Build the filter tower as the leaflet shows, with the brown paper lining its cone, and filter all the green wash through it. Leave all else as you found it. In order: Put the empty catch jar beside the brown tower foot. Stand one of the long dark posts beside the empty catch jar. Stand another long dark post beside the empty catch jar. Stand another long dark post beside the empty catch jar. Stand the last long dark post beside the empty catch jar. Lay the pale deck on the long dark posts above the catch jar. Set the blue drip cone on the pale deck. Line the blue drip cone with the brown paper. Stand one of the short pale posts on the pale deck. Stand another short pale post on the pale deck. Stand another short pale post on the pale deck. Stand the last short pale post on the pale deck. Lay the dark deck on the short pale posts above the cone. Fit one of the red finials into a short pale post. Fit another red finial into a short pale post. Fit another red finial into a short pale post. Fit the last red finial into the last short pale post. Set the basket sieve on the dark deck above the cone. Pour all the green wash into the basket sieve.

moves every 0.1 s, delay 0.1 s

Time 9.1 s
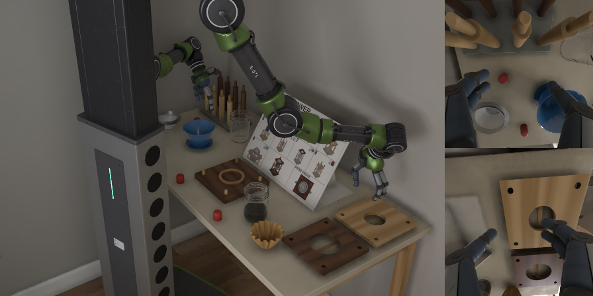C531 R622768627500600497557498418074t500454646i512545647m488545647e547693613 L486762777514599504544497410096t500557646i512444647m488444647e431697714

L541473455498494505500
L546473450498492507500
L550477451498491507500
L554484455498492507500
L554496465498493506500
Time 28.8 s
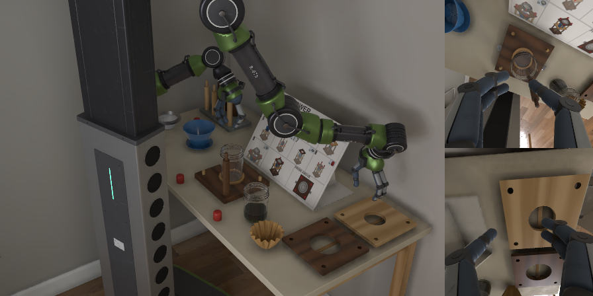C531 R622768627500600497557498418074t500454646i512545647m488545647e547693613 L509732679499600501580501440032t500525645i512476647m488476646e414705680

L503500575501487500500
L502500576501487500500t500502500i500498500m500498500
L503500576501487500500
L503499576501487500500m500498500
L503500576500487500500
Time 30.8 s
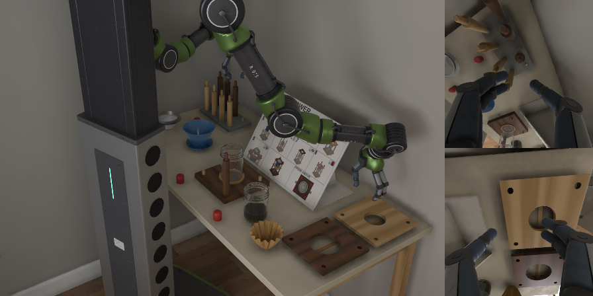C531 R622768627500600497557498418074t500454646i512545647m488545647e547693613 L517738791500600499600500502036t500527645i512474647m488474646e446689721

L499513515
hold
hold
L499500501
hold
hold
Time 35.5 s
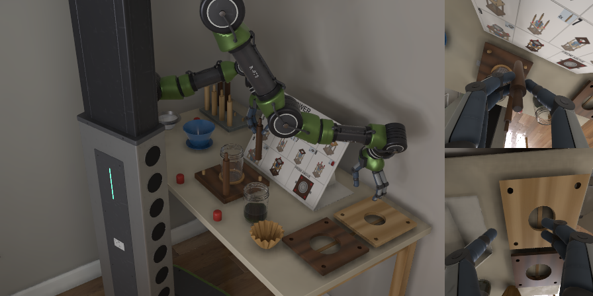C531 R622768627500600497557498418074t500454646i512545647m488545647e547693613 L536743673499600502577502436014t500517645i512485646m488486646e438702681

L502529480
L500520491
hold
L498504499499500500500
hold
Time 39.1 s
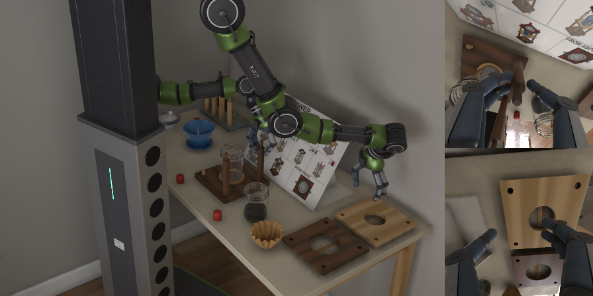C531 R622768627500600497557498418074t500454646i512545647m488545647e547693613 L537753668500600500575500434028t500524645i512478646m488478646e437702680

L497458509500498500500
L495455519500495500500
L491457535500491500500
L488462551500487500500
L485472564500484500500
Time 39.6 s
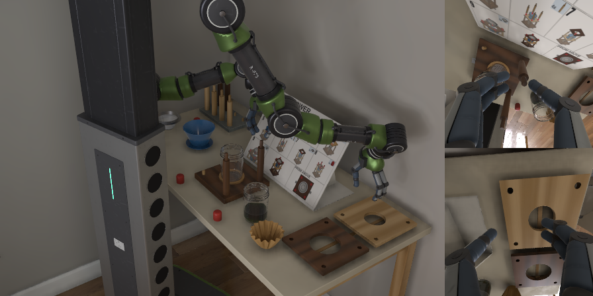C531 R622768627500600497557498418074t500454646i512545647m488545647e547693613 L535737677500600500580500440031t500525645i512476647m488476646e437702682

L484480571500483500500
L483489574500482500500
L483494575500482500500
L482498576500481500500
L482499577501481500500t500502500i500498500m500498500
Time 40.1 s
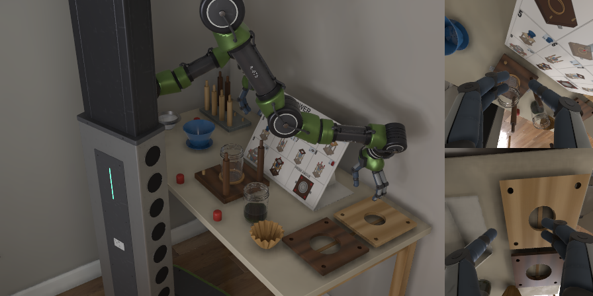C531 R622768627500600497557498418074t500454646i512545647m488545647e547693613 L530732704500600499592499460031t500525645i512476647m488476646e434702687

L483499577501481501500
L483499577501482501500
L483499577501482500500
L483500577501482500500
L483500577501482500500
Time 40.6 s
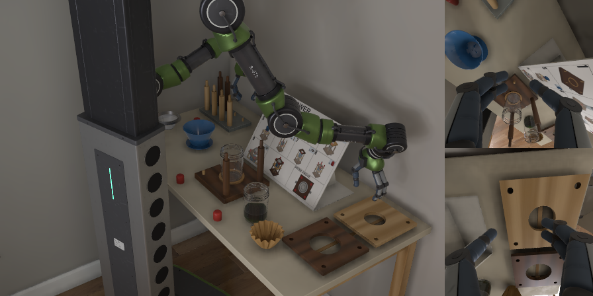C531 R622768627500600497557498418074t500454646i512545647m488545647e547693613 L525732731500600499598500481035t500527645i512474647m488474646e435702692

L482500576500482500500
L482500576500482500500
L482500576501482500500
L483500577501482500500
L483500577501482500500
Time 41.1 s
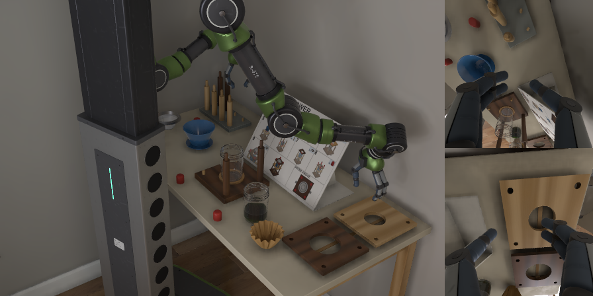C531 R622768627500600497557498418074t500454646i512545647m488545647e547693613 L519732760500600499600500505035t500527645i512474647m488474646e439699702

L483501577501481500500
L482503576501481500500
L482507576501482500500
L483511574501483500500
L484516567501485500500
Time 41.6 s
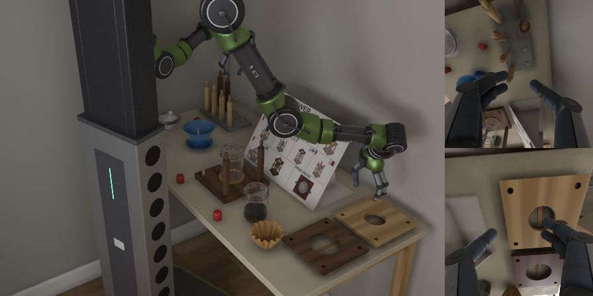C531 R622768627500600497557498418074t500454646i512545647m488545647e547693613 L513734790500600499596500529035t500527645i512474647m488474646e443693716

L486520557501488500500
L489522542501492500500
L492520529
L495514516
hold
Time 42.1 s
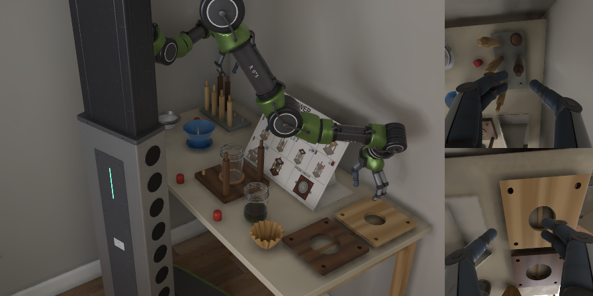C531 R622768627500600497557498418074t500454646i512545647m488545647e547693613 L509742809500600499591501541035t500527645i512474647m488474646e446685728

hold
hold
hold
L500509499
L500519498500499499500
L500531498
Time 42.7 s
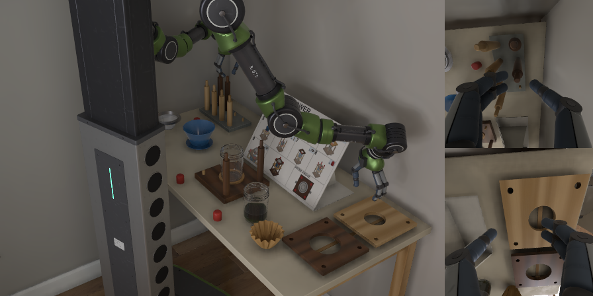C531 R622768627500600497557498418074t500454646i512545647m488545647e547693613 L509744810500600500591500541035t500527645i512474647m488474646e446684730

L500537499t500497500i500504500m500504500
L499535499t500496500i500505500
L499529499i500505500m500504500
L499519499t500496500i500505500m500504500
Lt500496500i500505500m500504500
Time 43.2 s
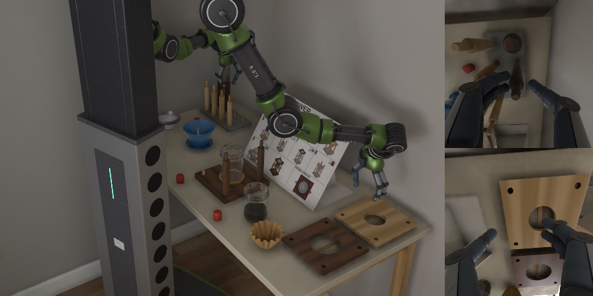C531 R622768627500600497557498418074t500454646i512545647m488545647e547693613 L509756810500600500591500542028t500523645i512478647m488478646e447683731

Lt500496500i500505500m500504500
Lt500496500i500505500m500504500
Lt500496500i500505500m500504500
Lt500499500i500501500m500504500
Lt500501500m500504500
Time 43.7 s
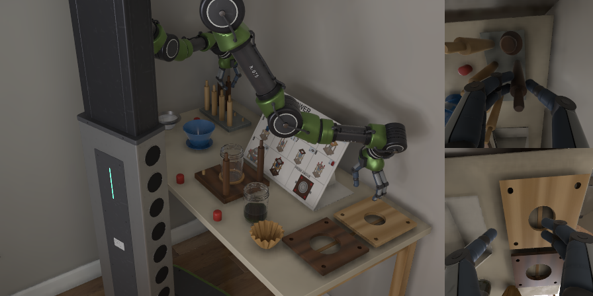C531 R622768627500600497557498418074t500454646i512545647m488545647e547693613 L509758810501600500591500542018t500519645i512484647m488483646e447683731

L498498500t500499500i500502499m500501500
L498490500t500493498i500506498m500503499
L499479499t500488496i500509497m500506498
L503466492500502500500i500509497m500507497
L507458483500504500500i500510497
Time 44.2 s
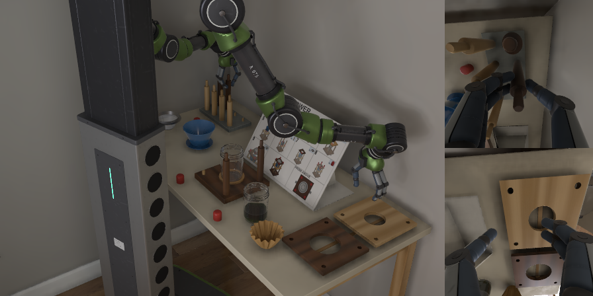C531 R622768627500600497557498418074t500454646i512545647m488545647e547693613 L509755810501600500591499542015t500517645i512485647m488485647e447683731

L515456467500506500500m500508497
L521459452500509500500t500490496i500510496m500508497
L525466440500511500500t500488496i500511496m500509497
L526474432500513500500t500487495i500512496m500511496
L522482427500514500500
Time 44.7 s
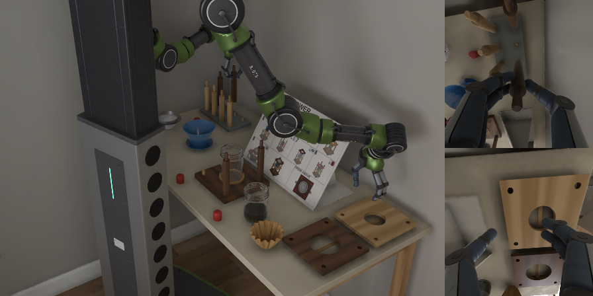C531 R622768627500600497557498418074t500454646i512545647m488545647e547693613 L516740795501600500594499533014t500516645i512485647m488485646e446689722

L518488425500514499500t500487495
L509492423499515500500i500512495
L501494422499515500500
L491495422499515501500
L483496423500514501500
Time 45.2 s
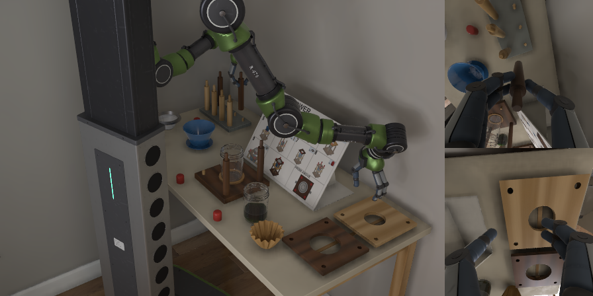C531 R622768627500600497557498418074t500454646i512545647m488545647e547693613 L521736763501600501599499512014t500516645i512485647m488485646e440698704

L476497425500514501500
L472497426499514501500
L470498426499514501500
L470499426499514501500
L470500426499514500500
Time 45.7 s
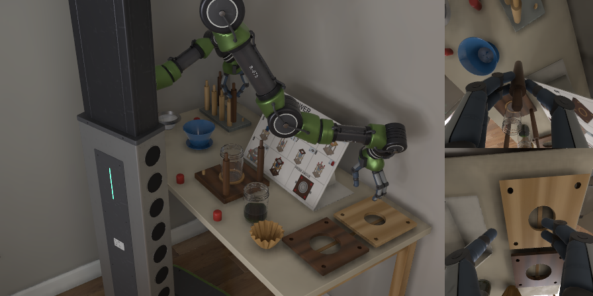C531 R622768627500600497557498418074t500454646i512545647m488545647e547693613 L513735737500600501600500496014t500516645i512485647m488485646e429703691

L469500426499514500500
L468500427499514500500
L467500427500514500500
L467502428500515500500
L466506428500515501500
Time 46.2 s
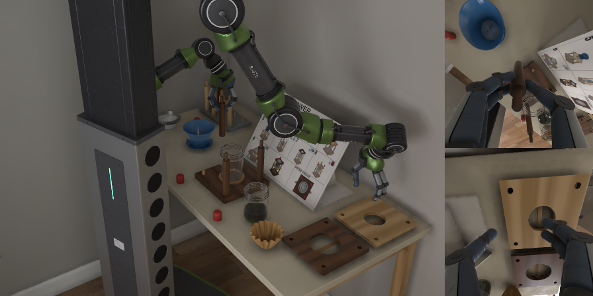C531 R622768627500600497557498418074t500454646i512545647m488545647e547693613 L500735707500600501597501475014t500516645i512485647m488485646e407704677

L466513430499514501500
L467520433499513501500
L470527442499512500500
L475532453499510500500
L482533469
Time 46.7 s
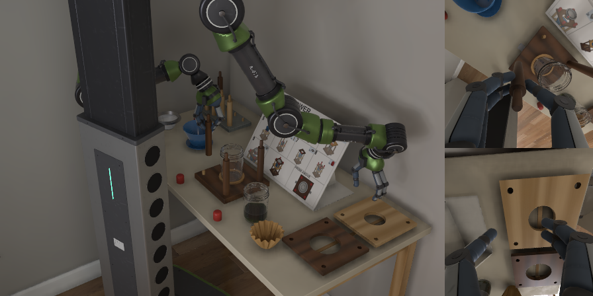C531 R622768627500600497557498418074t500454646i512545647m488545647e548693613 L489742684499600502592502460014t500516645i512485647m488485646e391702676

L489529482
L495520492
hold
hold
hold
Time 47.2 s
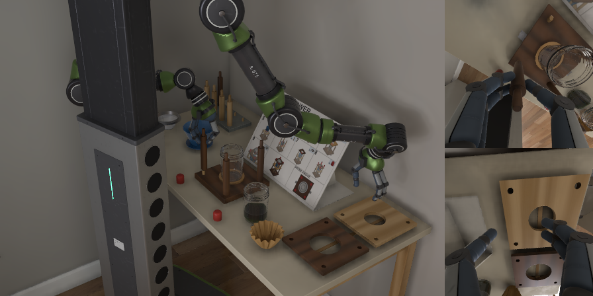C531 R622768627500600497557498418074t500454646i512545647m488545647e548693613 L486751678499600501590501457014t500516645i512485647m488485646e385700678

L498500500500501500500
hold
hold
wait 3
L498500501500500499500
hold
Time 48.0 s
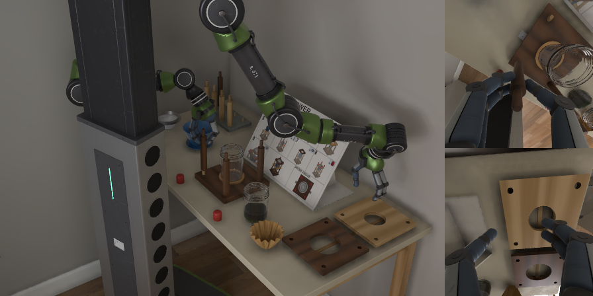C531 R622768627500600497557498418074t500454646i512545647m488545647e548693613 L486751678499600501590502456014t500516645i512485647m488485646e385700678

L497501501
L497502501
L498504500
L498505500
L499506500
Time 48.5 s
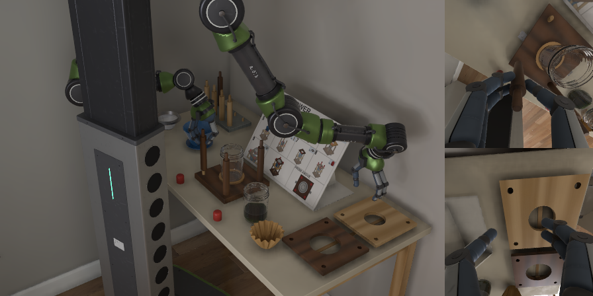C531 R622768627500600497557498418074t500454646i512545647m488545647e548693613 L486752678499600501590501456014t500516645i512485647m488485646e384700678

L499506500
L499506500
L499506500
L499507500
L498507500
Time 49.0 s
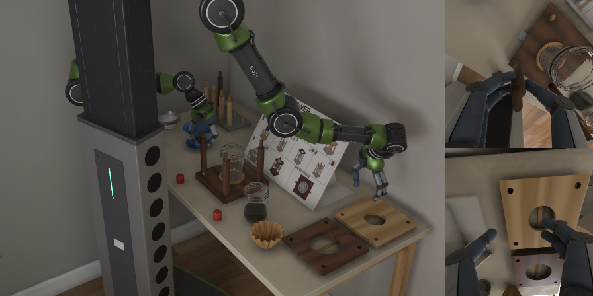C531 R622768627500600497557498418074t500454646i512545647m488545647e548693613 L486754678499600501590501456014t500516645i512485647m488485646e384700678

L498507499
L499506499
L499506499
hold
hold
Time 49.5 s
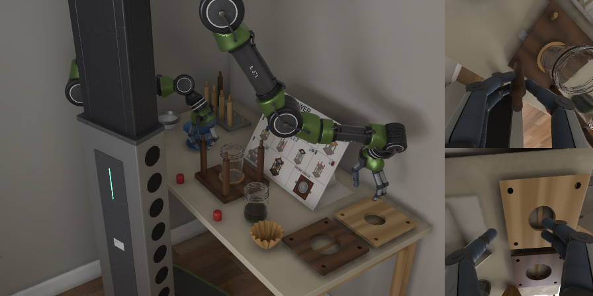C531 R622768627500600497557498418074t500454646i512545647m488545647e548693613 L486757678499600501590501456014t500516645i512485647m488485646e384700678

hold
Lt500490497i500509497m500509497
Lt500497499i500503499m500503499
L498500500t500501500i500499500m500499500
L498499500t500502500i500498500m500498500
L498491500t500503500i500497500m500497500
L498481500t500504500i500496500m500496500
L498470500t500507500i500492500m500493500
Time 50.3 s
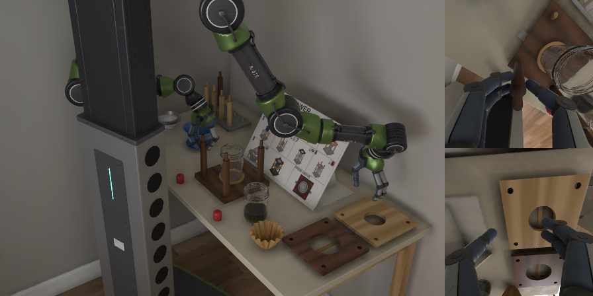C531 R622768627500600497558498418074t500454646i512545647m488545647e548693613 L486756678499600501590501456020t500520645i512483647m488483646e384700678

L499463501t500505500i500494500
L499458509501498500500
L500455520502496499500
L502457538504494499500
L504462553505492499500
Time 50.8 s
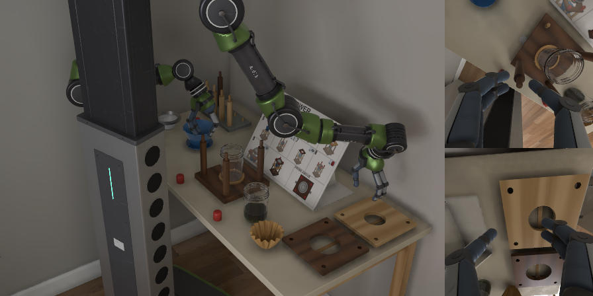C531 R622768627500600497557498418074t500454646i512545647m488545647e548693613 L486742682500600502591501458032t500525645i512476647m488476646e385700677

L505472565506490500500
L505480571506488500500
L505489575506488500500
L505494576506488499500
L506498577506488499500
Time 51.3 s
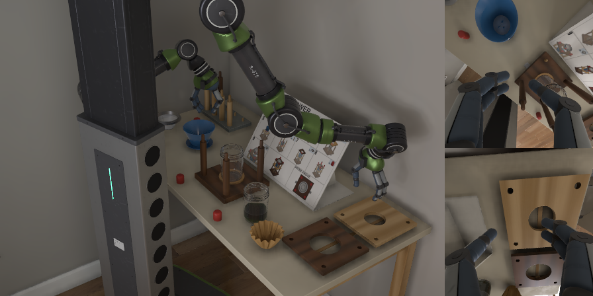C531 R622768627500600497558498418074t500454646i512545647m488545647e548693613 L489732706500600508596502471032t500525645i512476647m488476647e395702672

L506499578506488500500t500502500i500498500m500498500
L506499578506488500500
L506499578506488500500
L506499577506488500500
L506499577506488499500
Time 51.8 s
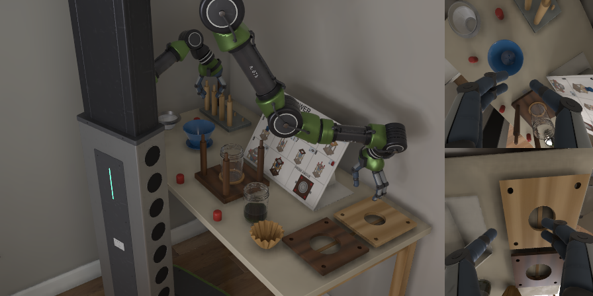C531 R622768627500600497557498418074t500454646i512545647m488545647e548693613 L492732736499599515599503486035t500527645i512474647m488474647e410704677

L506499577505488499500
L506500577505488499500
L506500577505488500500
L506500577505488500500
L506500577506488500500
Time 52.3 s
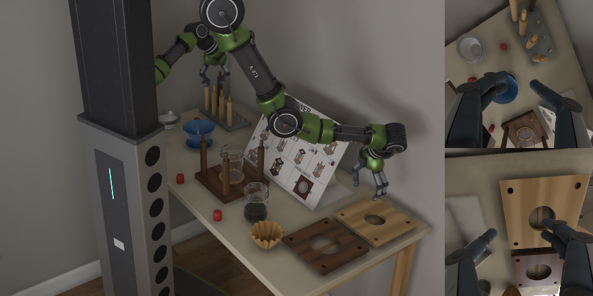C531 R622768627500600497557498418074t500454646i512545647m488545647e547693613 L495732769496598521600503504036t500527645i512474647m488474647e426703694

L506500577506488499500
L506500577507488499500
L506502577507488499500
L506506576507489499500
L506511574507489499500
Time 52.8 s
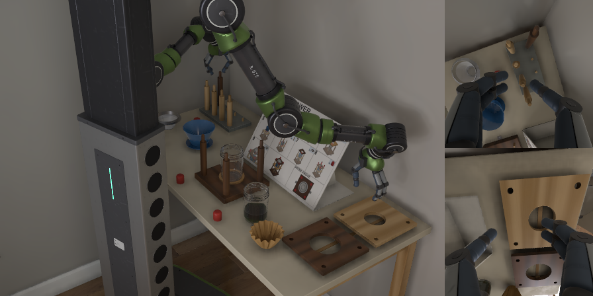C531 R622768627500600497557498418074t500454646i512545647m488545647e547693613 L498733795493596526598502518036t500527645i512474647m488474647e434699707

L505517566507491499500
L504520557506492499500
L503521542
L502520529
L501514516
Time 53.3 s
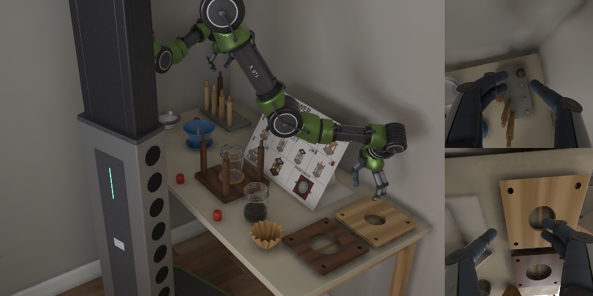C531 R622768627500600497557498418074t500454646i512545647m488545647e547693613 L500740819490594532596500529036t500527645i512474647m488474647e441691722

L500508507
L499503502501500500500
hold
hold
hold
R497506499 L500509499
